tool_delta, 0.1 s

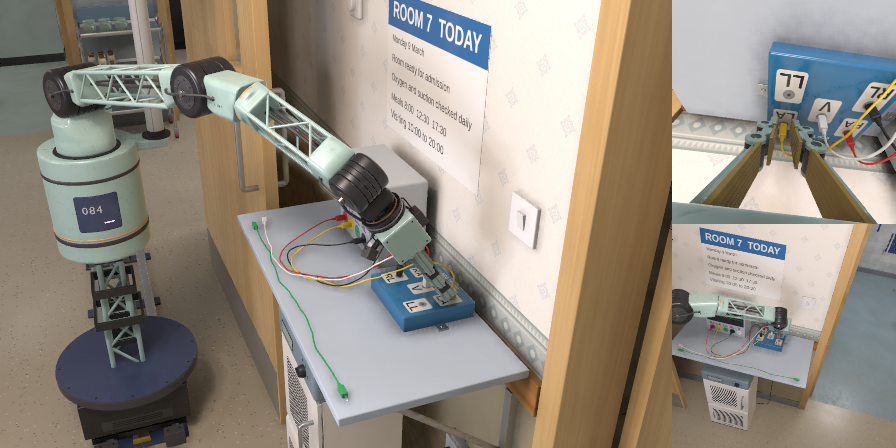R 217 808 1259, 54 82 20, -33 -1 94, 21. Camera 883, -1 46 89, 100 2 0

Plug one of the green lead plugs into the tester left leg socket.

R512496471504507493500
